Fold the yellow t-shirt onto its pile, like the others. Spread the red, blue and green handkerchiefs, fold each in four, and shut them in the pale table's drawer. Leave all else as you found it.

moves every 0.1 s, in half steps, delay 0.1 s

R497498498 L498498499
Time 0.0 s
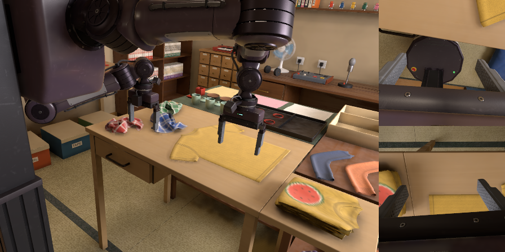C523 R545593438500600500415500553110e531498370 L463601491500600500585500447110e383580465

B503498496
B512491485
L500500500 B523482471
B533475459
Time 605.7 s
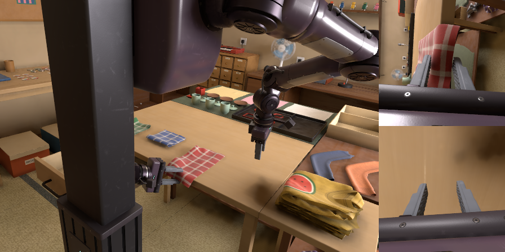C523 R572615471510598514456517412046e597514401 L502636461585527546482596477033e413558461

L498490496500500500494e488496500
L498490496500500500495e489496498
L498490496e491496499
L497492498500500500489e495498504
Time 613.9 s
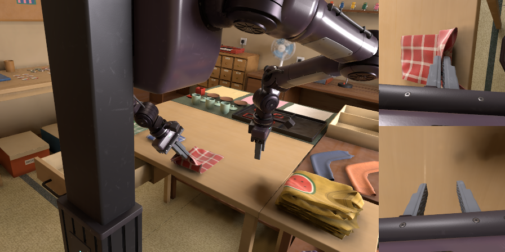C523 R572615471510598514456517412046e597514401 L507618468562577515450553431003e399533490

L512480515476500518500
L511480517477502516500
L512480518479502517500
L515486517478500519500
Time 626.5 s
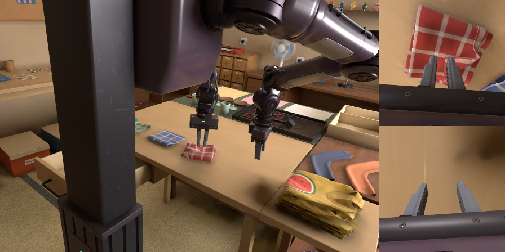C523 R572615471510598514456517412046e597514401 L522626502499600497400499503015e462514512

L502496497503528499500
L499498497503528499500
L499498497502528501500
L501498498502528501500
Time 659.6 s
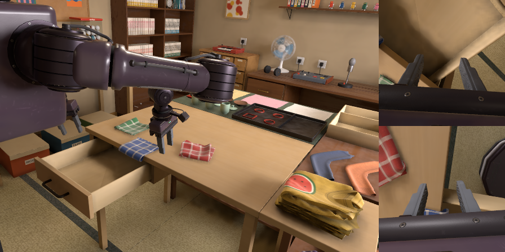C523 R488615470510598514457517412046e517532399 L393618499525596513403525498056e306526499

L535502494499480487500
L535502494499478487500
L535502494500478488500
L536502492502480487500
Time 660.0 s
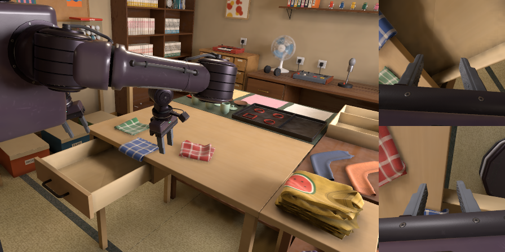C523 R488615470510598514457517412046e517532399 L401619498531593517408534482056e310528503

L539504492501480484500
L540506490501482484500
L541506488503484481500
L545508486503484478500
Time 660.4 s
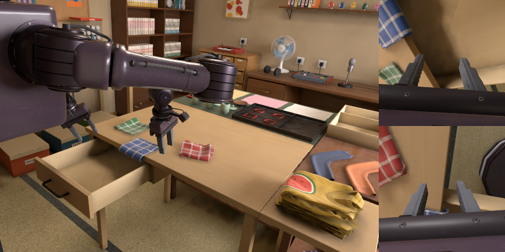C523 R488615470510598514457517412046e517532399 L410621496540589524416546470056e314532505

L546510485504486479500e522520514
L546512485504486479500
L545514486503486481500
L543516485503486481500
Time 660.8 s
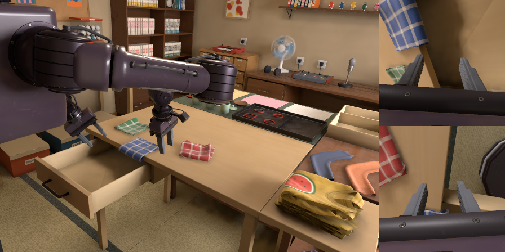C523 R488615470510598514457517412046e517532399 L421624493550581531428558462056e320537507

L542516487504486479500
L538518489504486479500
L535518490503488481500
L530518494505488482500
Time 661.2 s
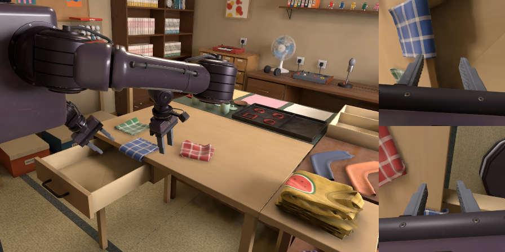C523 R488615470510598514457517412046e517532399 L429628491558572538442569457056e328546509

L528516497505490482500
L524514499508492481500
L523514501509494482500e535548487
L522516503511494483500e531550482
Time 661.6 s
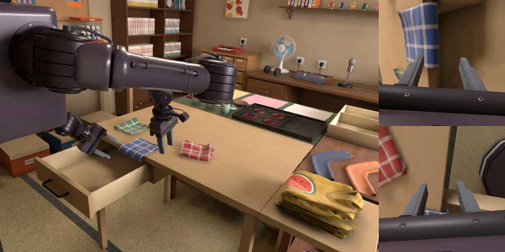C523 R488615470510598514457517412046e517532399 L435632491564562545455578457056e337556508

L520516506511494483500e528544482
L518514505510496485500e524540482
L516514505509496487500e518536480
L515514507509496487500e514534478
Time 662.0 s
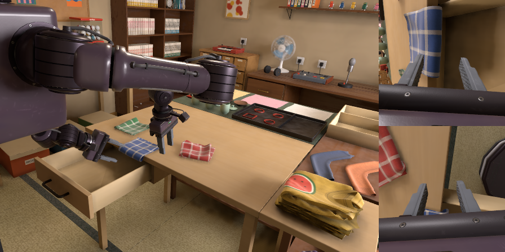C523 R488615470510598514457517412046e517532399 L440635493569551552466586461056e343565503

L513512506509496487500
L511512505508496488500
hold
hold
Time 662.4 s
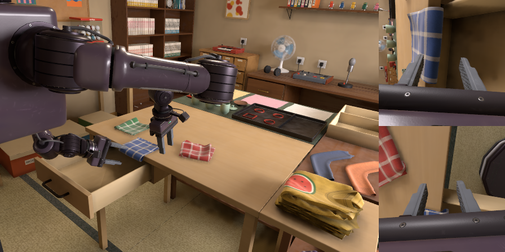C523 R488615470510598514457517412046e517532399 L442638494571543556473590465056e346570500

hold
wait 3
L497500501
hold
L498498499
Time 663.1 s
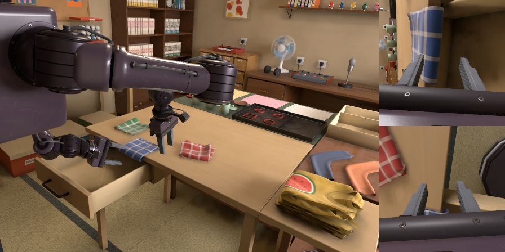C523 R488615470510598514457517412046e517532399 L442638494571543556473590465056e346570500

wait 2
L505496503501500498500
L509496508502500497500
L512494510502500497500
L512494510504500498500
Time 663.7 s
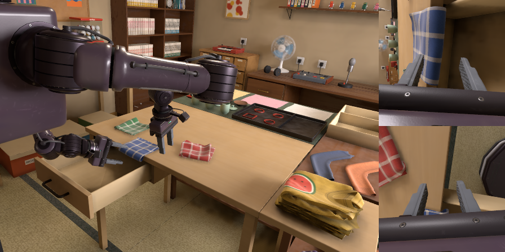C523 R488615470510598514457517412046e517532399 L444638496572541556475590466056e346570500

L512494510504500498500
L511494509502500497500
L511494509502500497500
L512494510504500498494
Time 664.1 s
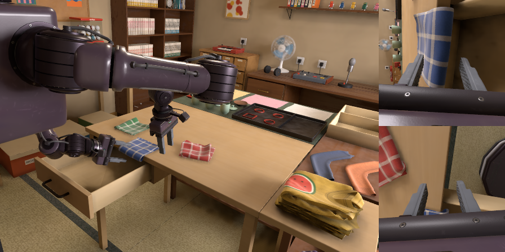C523 R488615470510598514457517412046e517532399 L446636499572539557477592468056e347570500

L512494510504500498500
L511494509502500497487
L504494505
L498492499500500500491
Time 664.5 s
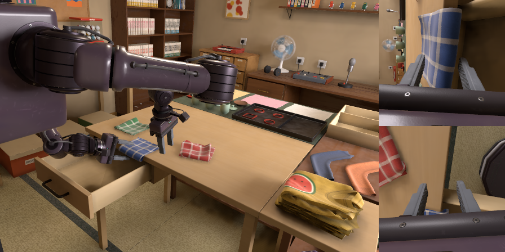C523 R488615470510598514457517412046e517532399 L449635501573536558479593470043e348570500

L496492495
L496492495500500500494
L498492496
L498492496500500500494
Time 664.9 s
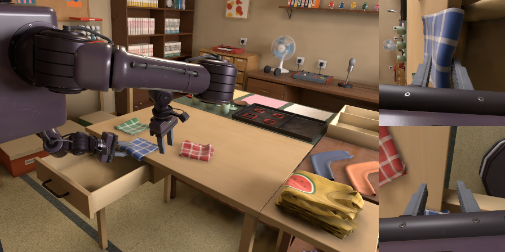C523 R488615470510598514457517412046e517532399 L449634500573536558478593469030e348570501

L498492496
L498494496
L497496498e507496504
hold
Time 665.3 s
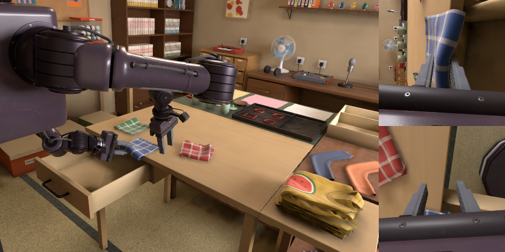C523 R488615470510598514457517412046e517532399 L448633500573536558478593469024e348569501

hold
L499498497500500500495
hold
hold
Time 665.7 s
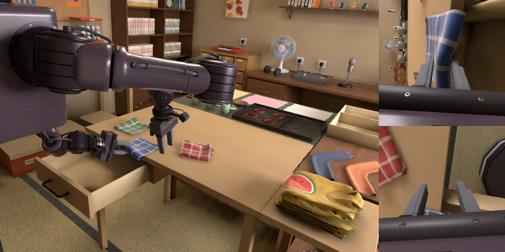C523 R488615470510598514457517412046e517532399 L448633500573536558478593469021e348569501

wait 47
L498500499500500500493
L498502496
L498504496501500498490
L498504496
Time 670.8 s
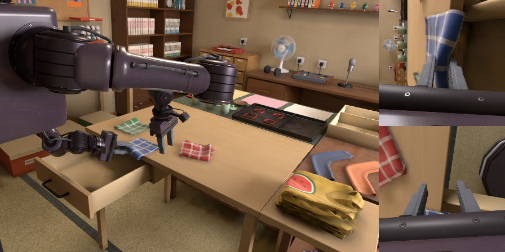C523 R488615470510598514457517412046e517532399 L448633500573536558478593469017e348570501

L497504498500500500493
L497502498500500500493
L497502498502500501493
hold
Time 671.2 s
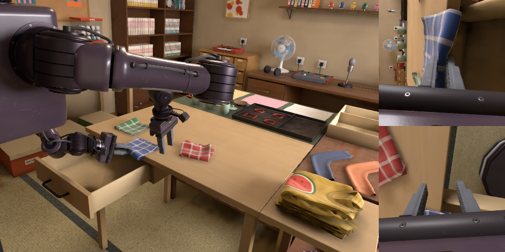C523 R488615470510598514457517412046e517532399 L448634499573536558479593470013e349570500

L499502497500500500500
hold
hold
hold
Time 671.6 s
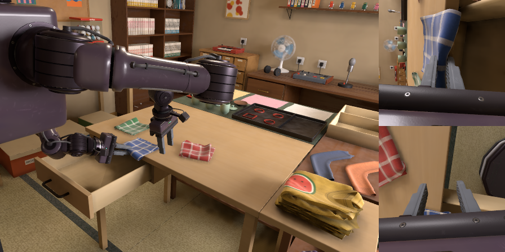C523 R488615470510598514457517412046e517532399 L448634499573536558478593470013e349570500

hold
L498500499
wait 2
L492500490499500502500
L487502484496500502500
L486502481496500502500
L486502481498500503500
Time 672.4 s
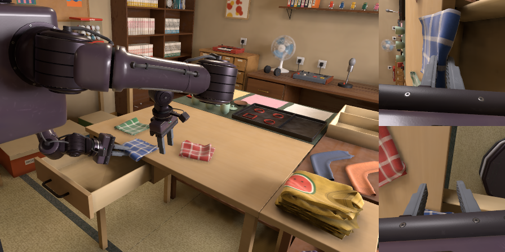C523 R488615470510598514457517412046e517532399 L446635497573538557477592468013e347571500

L488504482495500504500
L488506485494500506500
L490508486494498506500
L492512487494498506500
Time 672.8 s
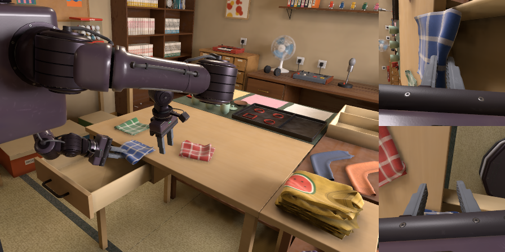C523 R488615470510598514457517412046e517532399 L443637493571543556474590464013e346571499

L492516487491500506500
L490518489491500506500
L492518490493498507500
L492518490492498509500e502494504
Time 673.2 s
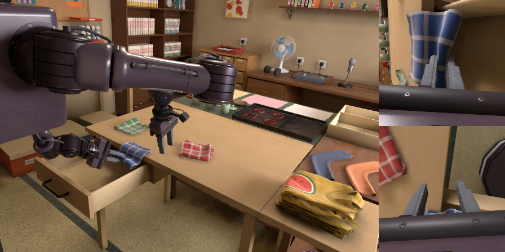C523 R488615470510598514457517412046e517532399 L442641491568550554469586459013e345571499

L494516491490500508500
L494516491491500506500
L494518491491498506500
L494518491490498508500
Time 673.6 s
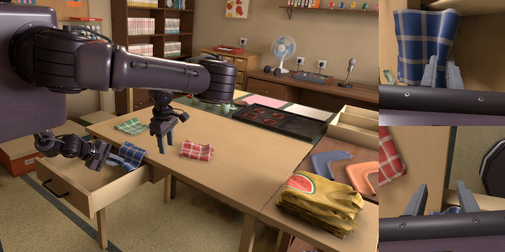C523 R488615470510598514457517412046e517532399 L441645489564557551465581453013e344570500

L494518491490500508500
L494516491491500506500
L494516491491500506500
L494518491492500509500
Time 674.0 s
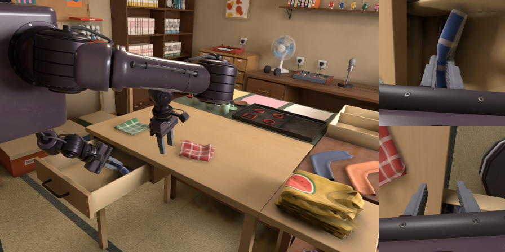C523 R488615470510598514457517412046e517532399 L440649488561564546461575447013e343569500

L494516494493500507500
L493516493493498507500
L493514493493498507500
L495514492494500506500
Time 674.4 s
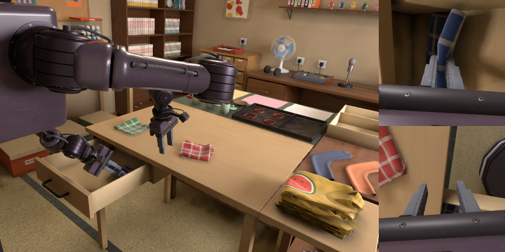C523 R488615470510598514457517412046e517532399 L438653487556570543457570442013e341569500

L495514492492500505500
L494512491494500506500
L494510494495500504500
L496510495495500504500
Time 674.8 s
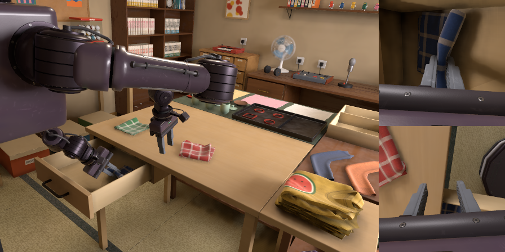C523 R488615470510598514457517412046e517532399 L438656485554574540455565439013e340570499

L498506496
hold
hold
hold
L494500494496498502500
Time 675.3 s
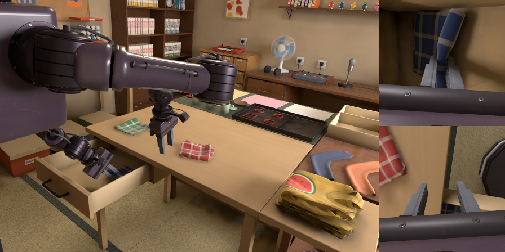C523 R488615470510598514457517412046e517532399 L437657485553575539454564438013e340570499

L490500489494498506500e496496502
L490500486493500507500
L490500486490500508495
L489500483490500508495
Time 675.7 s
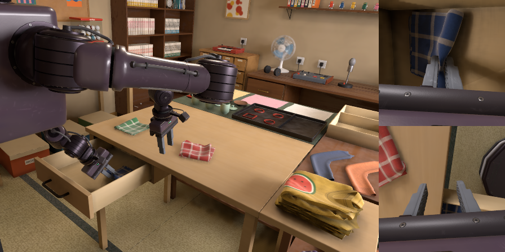C523 R488615470510598514457517412046e517532399 L435657483549580535452558434010e338569499

L488500482490500508495
L487500484487500508500
L488500482486500510500
L487500480488500511500
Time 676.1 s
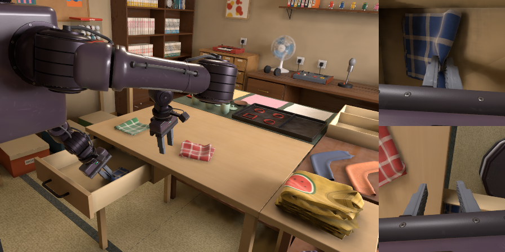C523 R488615470510598514457517412046e517532399 L433657479543586527448548430010e335570497

L486502481488498511500
L486502481486498510500
L484500480485500512500
L486498481487500513500
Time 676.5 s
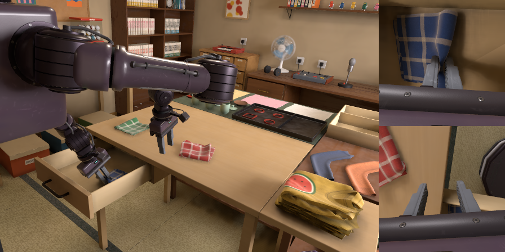C523 R488615470510598514457517412046e517532399 L430658475535592519445536425010e334572495

L488500482488500511500
L486500481488500511500
L486500481488500511500
L486500481486500510500
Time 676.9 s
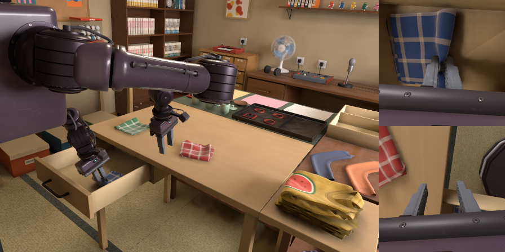C523 R488615470510598514457517412046e517532399 L427658471527596510442524422010e335575492

L486498481486500510500
L484498480488500511500
L485500479491500511500
L484500477492500509500
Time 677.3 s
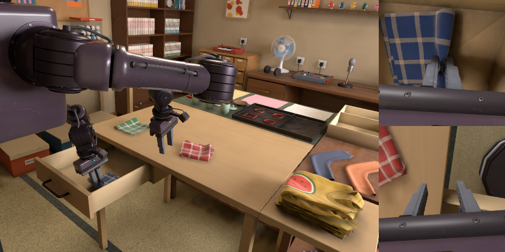C523 R488615470510598514457517412046e517532399 L424657467520598501441513420010e337578490

L482500476492500509500
L482498476492500509500
L484498480493500507500
L490500486
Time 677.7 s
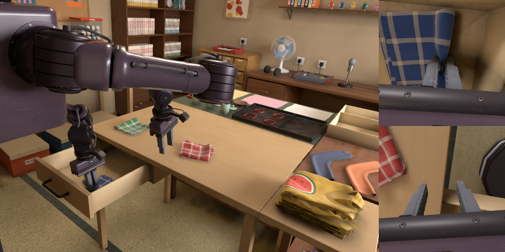C523 R488615470510598514457517412046e517532399 L420657462514599495441504420010e339579489

L496500495499500502500
hold
hold
L499500497500500500514
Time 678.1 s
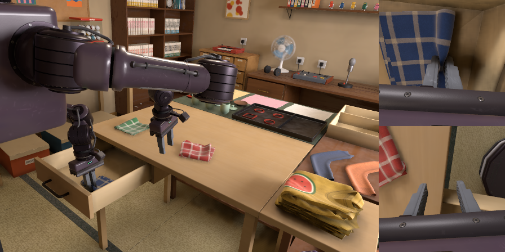C523 R488615470510598514457517412046e517532399 L420657462513599494441503420010e339579489

L498500496
L496498495
L496498495500500500520
L496498495
L496500495
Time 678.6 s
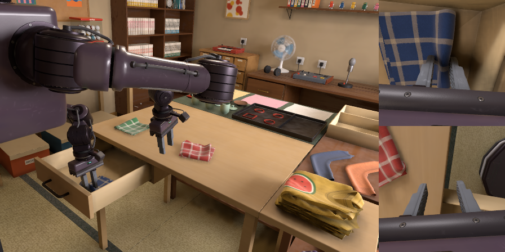C523 R488615470510598514457517412046e517532399 L420657461513599494441503420030e339579489

L498500496497500501500
L498498496
L498490496500500500500
L495486497
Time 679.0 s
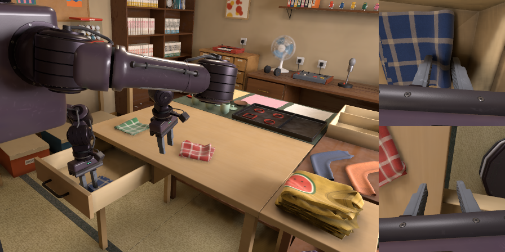C523 R488615470510598514457517412046e517532399 L419657460512599493441502419030e339579489

L497484498
L499482497
L499482497
L497484498
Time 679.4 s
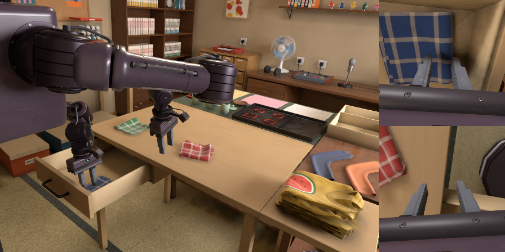C523 R488615470510598514457517412046e517532399 L419653460513599493441502420030e339579489

L498484496e508494510
L498480499e511490517
L498472506501500498500e505480525
L495464511501500496500e498470532
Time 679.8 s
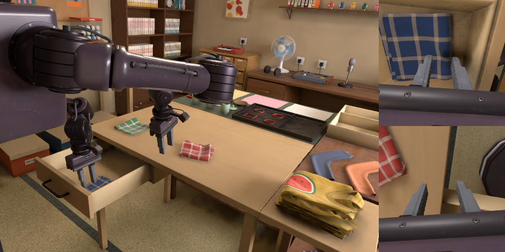C523 R488615470510598514457517412046e517532399 L419649460513599493441502420030e340576492

L496460514499500494500e496464536
L496460514499500494500e497464534
L497460515501500496500e497462534
L496458517501500496500e495460530
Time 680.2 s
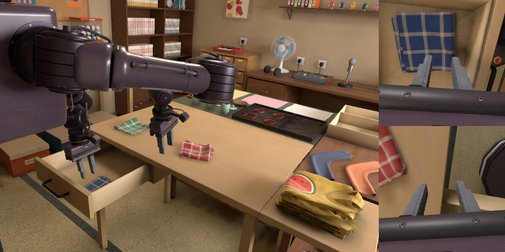C523 R488615470510598514457517412046e517532399 L418641463517598493441505419030e339568500

L497458515499502494500e491458528
L497462512499502494500e494462524
L497478508e497476515
L499492502
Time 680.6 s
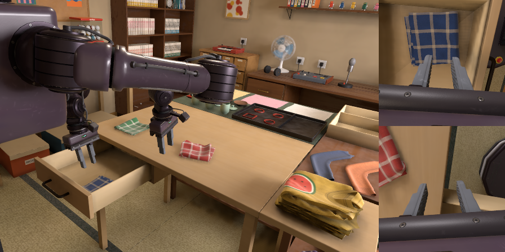C523 R488615470510598514457517412046e517532399 L418632466521598493441507420030e337561505

hold
hold
R503500502501492498514 L500492512503506499516e501484510
R507500507499486497500e500488507 L500484526504512498500e498468518
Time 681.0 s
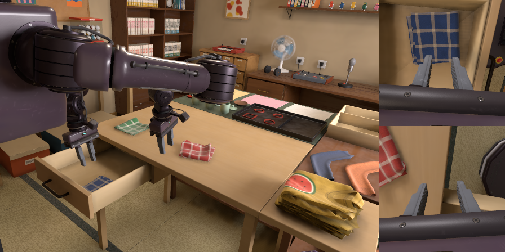C523 R488615470510598514457517411046e517532399 L418632467521598493440507420030e337559506

R509500508499484497500e500476512 L500480533504514498500e496468517
R510500511499482497500e500470512 L500480536503516499500
R510500511499480497500e497476512 L502478537503518499500
R510500511501478496500e498484511 L501476539506520499500e495468511
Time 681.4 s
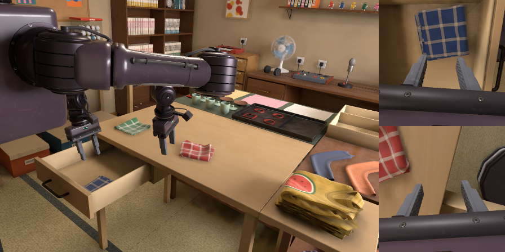C523 R490615473511598515470517406060e517527401 L418628475521598493431510428046e336553509

R512502510499476494500 L503476540506520499500e495462516
R513502513499476494500 L503478543506520499500e495470511
R513502513499476497500 L504478545506522499500e496480507
R513502513499476497500 L504480545506524499500e494484506
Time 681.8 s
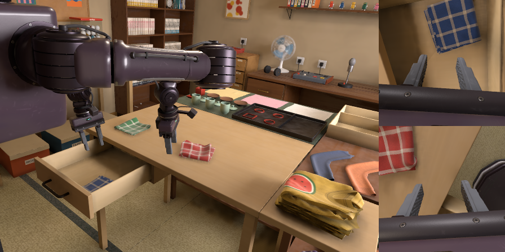C523 R493616476511598516488517402060e517525402 L419623484521598494421513441046e334546511

R515502514499474494500 L506480547506524499500e496482507
R515500514499472494500 L507482548506524499500
R515502514501472496500 L508488550507524497500
R515502517501472496500 L509492551507526497500
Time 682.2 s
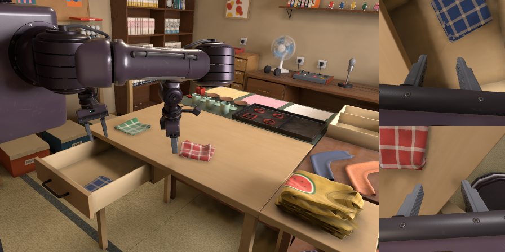C523 R496616479511598517509516402060e516524403 L420619495521598494411516457046e334543512

R515502517499470494500 L511494550506526502500e515484510
R515502517499470494500e496506509 L511496550508526503500e525476514
R516502515499470494500 L512498551508526503500e526480512
R516502515499470494500 L512498551508526503500
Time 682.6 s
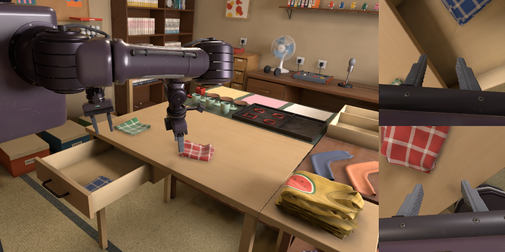C523 R500618484510598519532515406060e515524405 L423618507519598495404517477046e337539514

R515500517500470493500 L512498551508526505500
R516502515500470493500 L511500550508526505500e534484510
R516502515499470494500 L514500552508526503500e534478510
R516502515501470496500 L514498552508526503500e535480508
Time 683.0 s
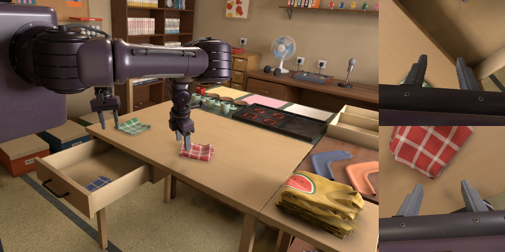C523 R504618488510597520554512417060e515523407 L425618519515599497401515498046e344535516

R515502514501470496500 L513498549509524504500
R513502516499472494500 L514500548509524504500
R515502514499472494500 L513502546507524504500
R513500516499472494500 L514500548508524503500
